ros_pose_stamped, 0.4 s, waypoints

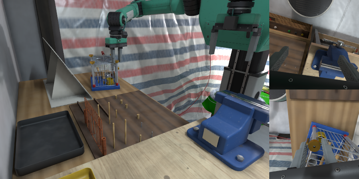R 434 -436 166, 0 0 -100, 99 11 0, 32. L 323 100 283, 0 0 -100, 0 100 0, 110. Base. Camera 911 373 387, -55 -74 -39, -81 59 2
right_pose: {position: {x: 0.4343, y: -0.4362, z: 0.1665}, orientation: {x: -0.669, y: -0.743, z: 0.001, w: 0.000}}
right_gripper: {position: 0.0319}
left_pose: {position: {x: 0.3232, y: 0.0999, z: 0.2827}, orientation: {x: 0.000, y: -1.000, z: -0.001, w: 0.001}}
left_gripper: {position: 0.1100}
base: {forward: 0.0000, left: 0.0000, turn_left: 0.000}

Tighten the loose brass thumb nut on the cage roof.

right_pose: {position: {x: 0.4352, y: -0.4361, z: 0.1668}, orientation: {x: -0.842, y: -0.540, z: 0.001, w: 0.001}}
right_gripper: {position: 0.0178}
left_pose: {position: {x: 0.3231, y: 0.1004, z: 0.2826}, orientation: {x: 0.000, y: -1.000, z: 0.000, w: 0.000}}
base: {forward: 0.0003, left: -0.0002, turn_left: 0.000}
